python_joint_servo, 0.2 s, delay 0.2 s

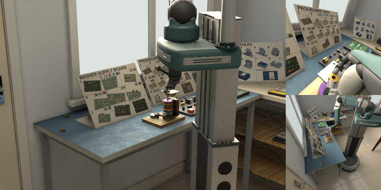R joints 103 75 107 -46 37, -24 -505 942, 31 -29 -91, -67 -74 1, 8, tips 18 31 107, 18 62 108, 6 45 63. Torso joints 943. Base. Camera 556 1599 1625, -20 -93 -31, -98 21 -1
arm.servo_j([1.799, 1.307, 1.870, -0.800, 0.650])
arm.gripper.move(0.008)
arm.move_thumb(0.018, 0.031, 0.107)
arm.move_index(0.018, 0.062, 0.108)
arm.move_middle(0.006, 0.045, 0.063)
torso.move(0.943)
base.move(0.000, 0.000, 0.000)

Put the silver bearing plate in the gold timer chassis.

arm.servo_j([1.801, 1.354, 1.844, -0.843, 0.644])
arm.gripper.move(0.000)
arm.move_thumb(0.018, 0.039, 0.102)
arm.move_index(0.020, 0.052, 0.103)
